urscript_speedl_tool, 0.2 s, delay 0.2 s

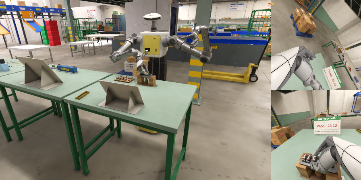R 97 432 1408, 58 76 -31, -47 0 -88, 11, tips 16 32 134, 17 70 136, 7 49 68, -12 46 60. L 428 154 1401, -88 21 -42, -47 -42 77, 104, tips 9 10 133, 25 -112 135, 6 -113 135, -11 -113 131. Base. Camera 540, -1 39 92, 100 2 0

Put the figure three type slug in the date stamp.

speedl(in_tool([0.000, 0.000, 0.000, 0.00, 0.00, 0.00]), a=5) # right
rq_move(222) # right
set_thumb([-0.001, -0.005, -0.001]) # right
set_index([-0.001, 0.008, 0.003]) # right
set_middle([0.000, 0.000, 0.000]) # right
set_ring([0.000, 0.000, 0.000]) # right
speedl(in_tool([0.000, 0.000, 0.000, 0.00, 0.00, 0.00]), a=5) # left
rq_move(0) # left
set_thumb([0.000, 0.000, 0.000]) # left
set_index([0.000, 0.000, 0.000]) # left
set_middle([0.000, 0.000, 0.000]) # left
set_ring([0.000, 0.000, 0.000]) # left
set_base([0.000, 0.000, 0.00])
